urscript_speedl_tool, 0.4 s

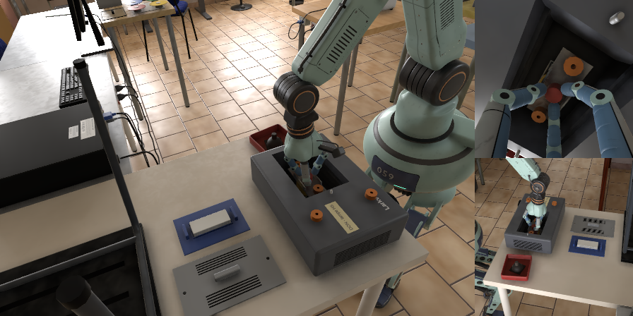R 131 586 600, 16 99 6, -92 17 -36, 25, tips 0 -20 146, 18 10 147, -18 11 146. Base. Camera 664, -6 65 76, 100 9 0

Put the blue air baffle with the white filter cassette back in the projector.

speedl(in_tool([0.000, -0.003, -0.018, 0.00, 0.00, 0.00]), a=5)
rq_move(202)
set_thumb([0.000, -0.002, 0.000])
set_index([0.003, 0.001, 0.000])
set_middle([0.000, 0.000, 0.000])
set_base([0.000, 0.000, 0.000])
